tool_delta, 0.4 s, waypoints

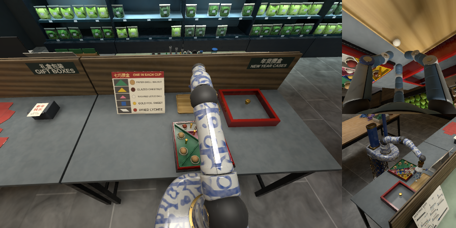R 222 664 664, 29 96 -5, 91 -26 32, 30, tips 0 -23 147, 20 11 146, -20 11 147. Base. Camera 749, 0 76 65, 100 0 0

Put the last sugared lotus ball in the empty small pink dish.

R508505503499498502500i500500500m500500500 B500500500
